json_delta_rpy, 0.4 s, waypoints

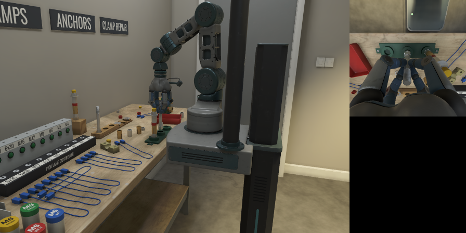R 325 -217 134, 0 0 -100, 71 71 0, 10, tips 0 -16 157, 14 0 157, 0 13 157, -15 0 157. Base. Camera -146 1024 452, 29 -92 -26, -95 -31 1

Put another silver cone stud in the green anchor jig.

{"arm": {"position": {"x": 0.3, "y": -0.1, "z": -16.8}, "grip": 0.00, "thumb": {"thumb_x": 0.0, "thumb_y": 13.0, "thumb_z": -6.9}, "index": {"index_x": -20.8, "index_y": 0.0, "index_z": -12.8}, "middle": {"middle_x": 0.0, "middle_y": -22.5, "middle_z": -13.7}, "ring": {"ring_x": 21.6, "ring_y": 0.0, "ring_z": -12.8}}}
